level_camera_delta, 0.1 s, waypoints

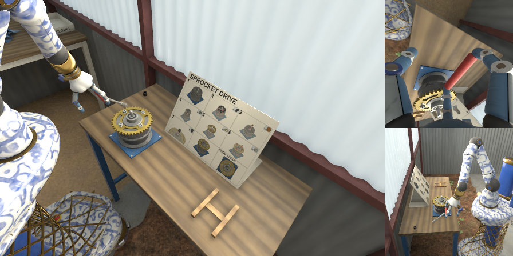R -377 621 747, 24 95 22, 69 -33 64, 114, tips 0 -74 147, 55 25 147, -55 25 147. Base. Camera 756, 5 72 69, 100 -7 0

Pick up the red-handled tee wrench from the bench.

R534435481500505509485i481498500m519499500 B500500500
